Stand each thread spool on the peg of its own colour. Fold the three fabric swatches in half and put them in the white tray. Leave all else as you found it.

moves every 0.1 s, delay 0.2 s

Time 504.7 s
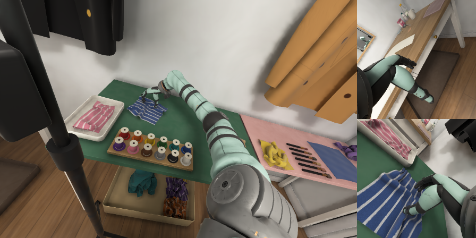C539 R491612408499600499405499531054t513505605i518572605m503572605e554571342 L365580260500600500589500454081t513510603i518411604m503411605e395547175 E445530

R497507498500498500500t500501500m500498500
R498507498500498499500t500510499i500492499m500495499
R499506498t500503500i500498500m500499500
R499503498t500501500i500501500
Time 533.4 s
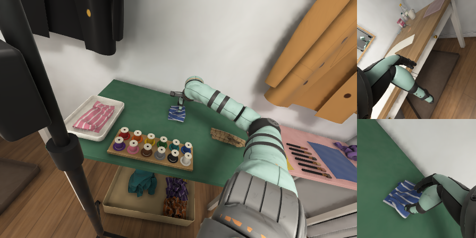C539 R530602400498600500506500600044t513511604i517567605m503567605e589558330 L365580260500600500589500454081t513510603i518411604m503411605e395548175 E445530

hold
hold
R501499499t500503500i500498500m500498500
R501501499t500506500i500497500
R501503499t500503500i500498500
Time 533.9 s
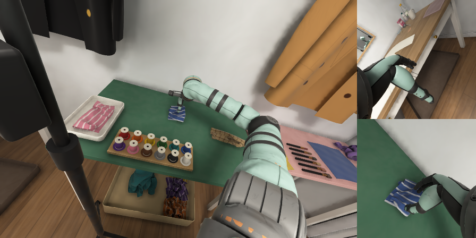C539 R529602400498600500508501600044t513511604i517567605m503567605e588557331 L365580260500600500589500454081t513510603i518411604m503411605e395548175 E445530

R501506499500499499500t500506499i500496500m500498499
R502508499t500499500i500500501m500499500
R502510499501499500500
R502513499i500501500
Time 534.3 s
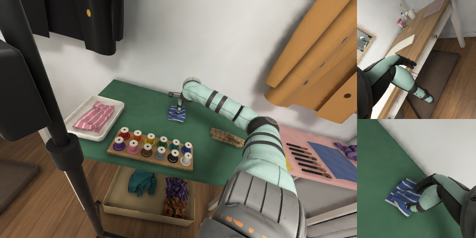C539 R530605400499600499507501600036t513516604i517564605m503565605e588559331 L365580260500600500589500454081t513510603i518411604m503411605e395548175 E445530

R502514499501499500500
R502512499
R502511499500499500500
R502509499500499500500
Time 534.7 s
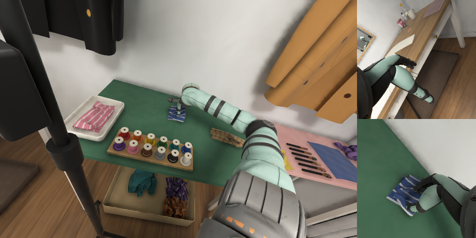C539 R530612400499600500506500600038t512514605i517564605m503565605e589563330 L365580260500600500589500454081t513510603i518411604m503411605e395548175 E445530

R502506499
R502503499
R501502499
hold
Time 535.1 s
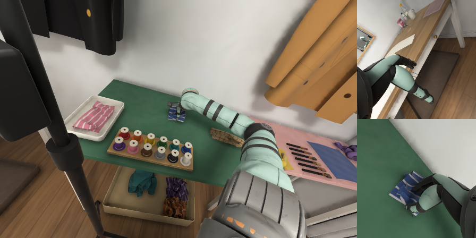C539 R531616401499600500505500600038t512514605i517565605m503565605e589565329 L365580260500600500589500454081t513510603i518411604m503411605e395547175 E445530

hold
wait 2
R500499499
R500500499
R501500499
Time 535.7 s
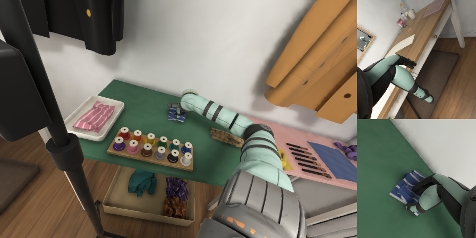C539 R531617401499600500505500600038t512514605i517565605m503565605e588565329 L365580260500600500589500454081t513510603i518411604m503411605e395548175 E445530

R501500498501499500500
R500500498
R500501499
R501501499
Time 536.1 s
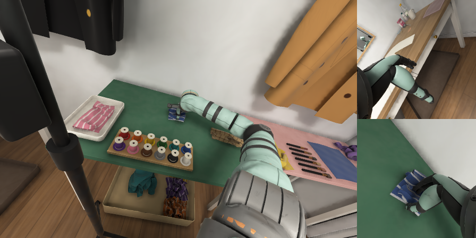C539 R531618401499600501504499600038t512514605i517565605m503565605e589566329 L365580260500600500589500454081t513510603i518411604m503411605e395548175 E445530

hold
Ri500501500m500501500
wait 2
R501500499
hold
Ri501501500m500501501
R500501499
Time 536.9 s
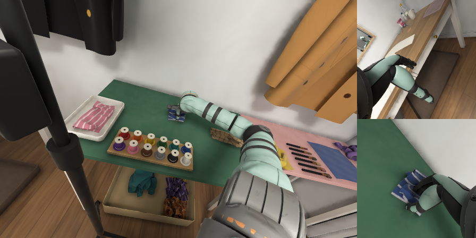C539 R531619401499600501504499600039t512514605i517565605m503565605e589567329 L365580260500600500589500454081t513510603i518411604m503411605e395548175 E445530

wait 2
Rt500503500i500498501m500498501
R501501500t500505500i500496500m500495500
R501501501i500495500
R501501501t500505500i500494500m500495500
R501501501t500504500m500495500
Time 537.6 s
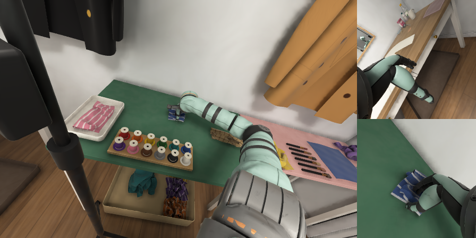C539 R531619402500600502504498600033t512517605i518563605m503562605e588567330 L365580260500600500589500454081t513510603i518411604m503411605e395548175 E445530

R501501502t500505500i500495500m500495500
R501501501t500505500i500494500m500495500
R501501501t500505500i500494500m500495500
R501501501t500505500i500494500m500495500
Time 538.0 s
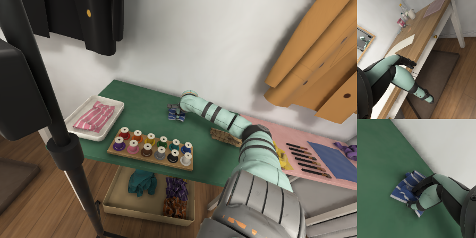C539 R531619403499600502504498600024t513521605i518558606m503557605e588567330 L365580260500600500589500454081t513510603i518411604m503411605e395548175 E445530

R501501501t500505500i500494500m500495500
R501501501t500505500i500493500m500495500
R501501501t500505500i500493500m500495500
R501501501t500505500i500493499m500495500
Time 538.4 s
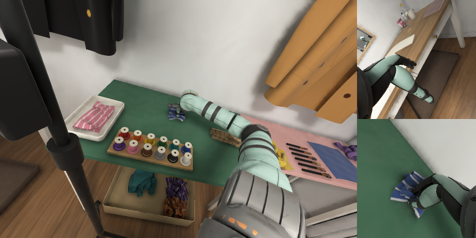C539 R531619404499600502504498600013t513527605i518552606m503552605e587567330 L365580260500600500589500454081t513510603i518411604m503411605e395548175 E445530

R501502501t500506500i500492499m500495500
R501501501t500506499i500492499m500495500
Rt500503499m500495500
R501502500t500502499i500494499m500494500
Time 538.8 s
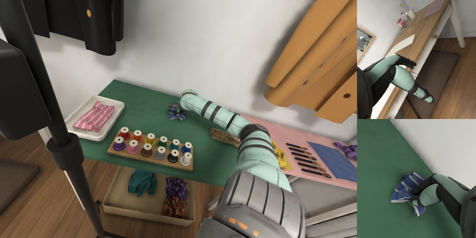C539 R531619405499600501504499600005t512528606i518546606m503547605e587567331 L365580260500600500589500454081t513510603i518411604m503411605e395548175 E445530

Ri500494498m500494500
Rm500494499
Rt501515496i499493497m500496498
Rt503526491i498488495m501494496
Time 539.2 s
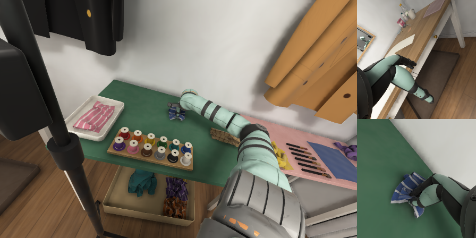C539 R531619405499600501504499600001t512526606i518540605m503541606e586567331 L365580260500600500589500454081t513510603i518411604m503411605e395548175 E445530

Rt504534485i497484491m501492494
R501501500i497484491m501492495
hold
hold
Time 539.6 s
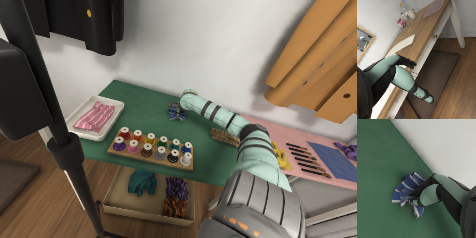C539 R531619405499600501504499600000t512529605i517540605m505540605e586567331 L365580260500600500589500454081t513510603i518411604m503411605e395548175 E445530

R501499500
R501498500
R501495501
R501491501
R501487500
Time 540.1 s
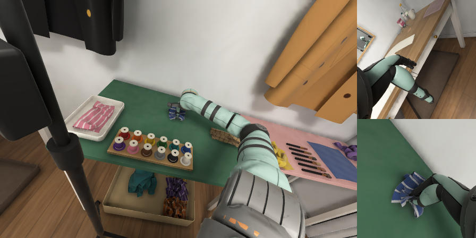C539 R531619405499600501504499600000t512530605i518540605m505540605e586567331 L365580260500600500589500454081t513510603i518411604m503411605e395548175 E445530

R501484500
R500481501
R500479501
R500477501
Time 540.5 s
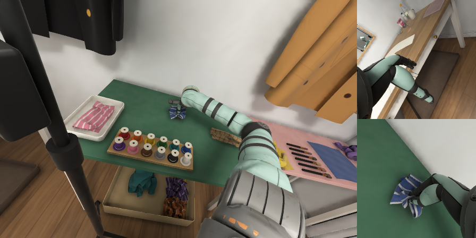C539 R531614406499600501504499600000t512530605i518540605m505540605e587564331 L365580260500600500589500454081t513510603i518411604m503411605e395547175 E445530

R500474501
R499472501500500501500
R499472501500500503500
R499472501500500503500
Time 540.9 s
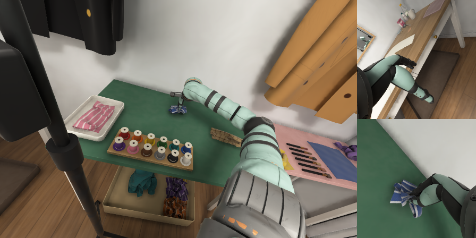C539 R531603407499600501504499600000t512530605i518540605m505540605e586558332 L365580260500600500589500454081t513510603i518411604m503411605e395547175 E445530

R498472500501499504500
R497471499501499504500
R496472498500499504500
R494473498500499504500
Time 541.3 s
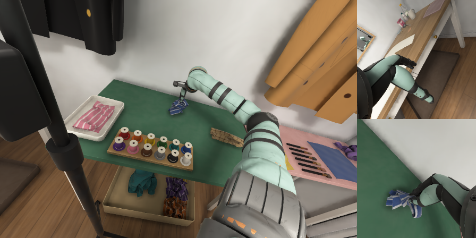C539 R530593408494600501504499600000t512530605i518540605m505540605e587555332 L365580260500600500589500454081t513510603i518411604m503411605e395547175 E445530

R493473497501500504500
R491474496501500504500
R490477495501499504500
R490479495501499503500
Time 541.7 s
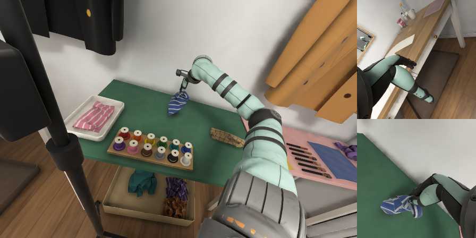C539 R527581408488599502503498600000t512530605i518540605m505540605e586552332 L365580260500600500589500454081t513510603i518411604m503411605e395548175 E445530

R491481495500499503500
R492484495500499503500
R493487495
R494489496500500502500
